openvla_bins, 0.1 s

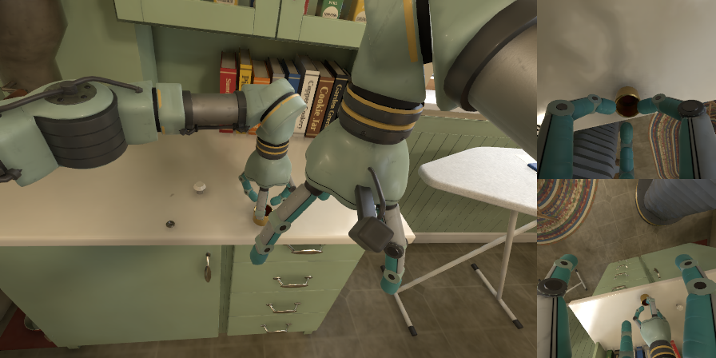R 66 69 322, -13 76 64, -77 -48 42, 142, tips 0 -82 147, 71 41 147, -71 41 147. L -12 60 608, -12 76 64, 93 -15 34, 32, tips 0 24 133, 21 -12 132, -20 -12 133. Camera 478, 13 -76 -64

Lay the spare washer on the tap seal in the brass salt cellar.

128 128 128 128 128 128 255 128 128 128 128 128 128 128 128 128 117 125 122 127 131 131 60 128 128 128 128 128 128 128 128 128
